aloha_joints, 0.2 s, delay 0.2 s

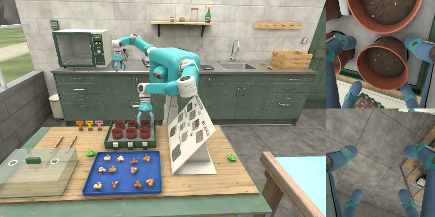R joints 72 101 -62 128 107 -87 -6, 326 -394 246, 0 -1 -100, 64 77 0, 80, tips 0 -46 123, 46 0 123, 0 47 123, -47 0 123. L joints 65 70 -76 124 -114 90 0, 389 340 87, 13 30 -95, 35 -91 -23, 82, tips 0 48 123, 48 0 123, 0 -48 123, -48 0 123. Torso joints 537. Base. Camera 786 1277 692, -43 -78 -45, -88 48 2
[1.126, 1.224, -1.334, 2.170, -1.987, 1.570, 0.002, 0.65, 0.000, 0.048, 0.123, 0.048, 0.000, 0.123, 0.000, -0.048, 0.123, -0.048, 0.000, 0.123, 1.265, 1.769, -1.081, 2.228, 1.869, -1.527, -0.099, 0.63, 0.000, -0.046, 0.123, 0.046, 0.000, 0.123, 0.000, 0.047, 0.123, -0.047, 0.000, 0.123, 0.537, 0.000, 0.000, 0.000]

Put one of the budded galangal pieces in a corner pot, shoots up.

[1.137, 1.500, -1.180, 2.137, -1.625, 1.452, -0.310, 0.66, 0.000, 0.048, 0.123, 0.049, 0.000, 0.123, 0.000, -0.049, 0.123, -0.049, 0.000, 0.123, 1.265, 1.768, -1.081, 2.228, 1.869, -1.527, -0.098, 0.63, 0.000, -0.047, 0.123, 0.047, 0.000, 0.123, 0.000, 0.046, 0.123, -0.046, 0.000, 0.123, 0.537, 0.000, 0.000, 0.000]
